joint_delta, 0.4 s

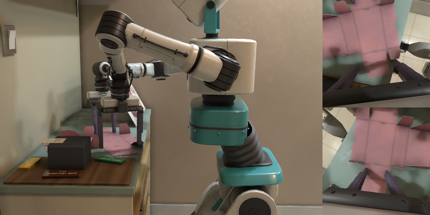R joints 74 41 -74 88 -93 92 -71, 492 -190 15, -7 14 -99, 89 46 0, 64. L joints 113 14 -119 109 -75 59 21, 381 24 30, 2 -5 -100, -90 -44 1, 128. Torso joints 288. Base. Camera 104 1290 412, 10 -98 -19, -99 -10 1

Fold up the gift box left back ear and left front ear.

R489500497497499487500499 L499462526441521518498500 B500500500
